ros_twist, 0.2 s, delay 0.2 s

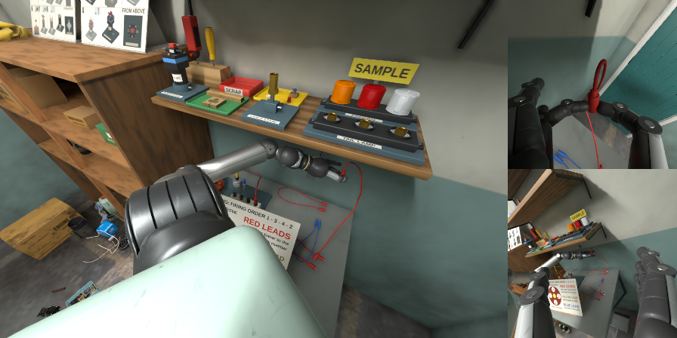R 407 -221 576, 51 86 -7, 80 -50 -34, 126, tips 0 -75 145, 23 74 147, 0 74 147, -23 74 147. L 624 334 318, 76 -57 -32, -46 -81 36, 8, tips 0 15 129, 23 -78 145, 0 -11 131, -23 -77 145. Base. Head 61 43. Camera 93 73 811, 35 64 -68, 88 -48 0

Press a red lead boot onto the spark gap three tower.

right_twist: {linear: {x: 0.005, y: -0.004, z: -0.002}, angular: {x: 0.00, y: 0.00, z: 0.00}}
right_gripper: {position: 0.126}
right_thumb: {thumb_x: 0.000, thumb_y: 0.000, thumb_z: 0.000}
right_index: {index_x: 0.000, index_y: 0.000, index_z: 0.000}
right_middle: {middle_x: 0.000, middle_y: 0.000, middle_z: 0.000}
right_ring: {ring_x: 0.000, ring_y: 0.000, ring_z: 0.000}
left_twist: {linear: {x: 0.004, y: -0.003, z: -0.001}, angular: {x: 0.00, y: 0.00, z: 0.00}}
left_gripper: {position: 0.000}
left_thumb: {thumb_x: 0.000, thumb_y: 0.005, thumb_z: 0.003}
left_index: {index_x: 0.000, index_y: 0.000, index_z: 0.000}
left_middle: {middle_x: 0.000, middle_y: -0.012, middle_z: 0.007}
left_ring: {ring_x: 0.000, ring_y: 0.000, ring_z: 0.000}
cmd_vel: {linear: {x: 0.000, y: 0.000}, angular: {z: 0.00}}
head: {pan: 0.00, tilt: 0.00}
